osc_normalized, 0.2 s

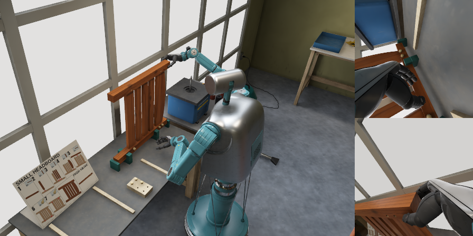R 642 -215 542, 0 94 -34, 100 0 0, 38, tips 15 18 124, 20 71 126, 5 71 125. L 496 60 90, 71 47 -52, -51 85 8, 44, tips 15 -18 124, 21 -76 126, 4 -76 126. Base. Camera -380 1364 1474, 40 -70 -59, -85 -53 6

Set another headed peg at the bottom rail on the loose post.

[0.000, 0.000, 0.000, 0.000, 0.000, 0.000, 0.51, 0.000, 0.000, 0.000, 0.000, 0.000, 0.000, 0.000, 0.000, 0.000, -0.057, 0.187, 0.007, -0.157, 0.078, 0.152, 0.10, 0.000, 0.000, 0.000, 0.000, 0.000, 0.000, 0.000, 0.000, 0.000, 0.000, 0.000, 0.000]
